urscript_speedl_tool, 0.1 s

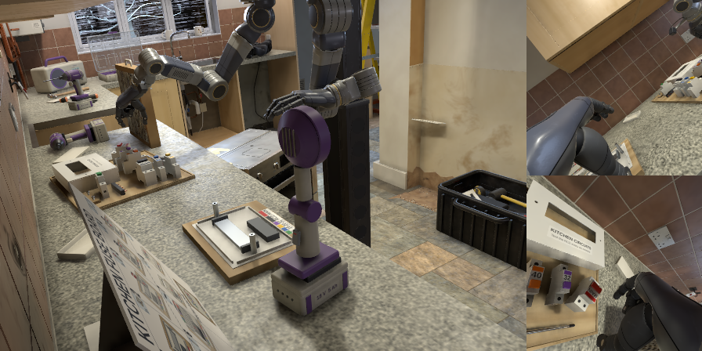R -493 345 1479, -1 95 31, -100 1 -7, 40, tips 15 9 124, 15 85 125, 6 43 74, -10 40 66, -21 39 60. L 29 309 1101, -62 77 -16, 74 64 18, 96, tips 15 12 123, 21 -106 124, 4 -106 125, -13 -107 122, -28 -104 102. Base. Camera 1402, -4 37 93, 99 10 0

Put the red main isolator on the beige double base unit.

speedl(in_tool([0.047, 0.166, 0.016, 0.00, 0.00, 0.00]), a=5) # right
rq_move(148) # right
set_thumb([0.000, 0.000, 0.000]) # right
set_index([0.000, 0.000, 0.000]) # right
set_middle([0.000, 0.000, 0.000]) # right
set_ring([0.000, 0.000, 0.000]) # right
set_little([0.000, 0.000, 0.000]) # right
speedl(in_tool([0.000, 0.000, 0.000, 0.00, 0.00, 0.00]), a=5) # left
rq_move(0) # left
set_thumb([0.000, 0.000, 0.000]) # left
set_index([0.000, 0.000, 0.000]) # left
set_middle([0.000, 0.000, 0.000]) # left
set_ring([0.000, 0.000, 0.000]) # left
set_little([0.000, 0.000, 0.000]) # left
set_base([0.000, 0.000, 0.00])
